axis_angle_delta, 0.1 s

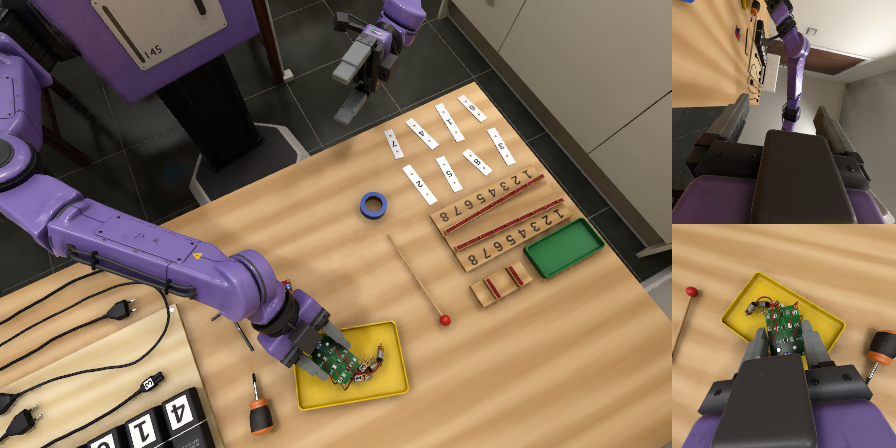R 777 -113 55, 68 16 -72, 26 -96 4, 49. L 456 157 168, 37 -93 0, 0 0 100, 94. Camera 770 -75 634, -28 17 -95, 59 80 -3

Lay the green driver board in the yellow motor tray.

right position: 0.0 -1.6 -1.9; rotation: 0.26 0.96 0.07 4.4; gripper: 3.9
left position: 0.0 0.0 0.0
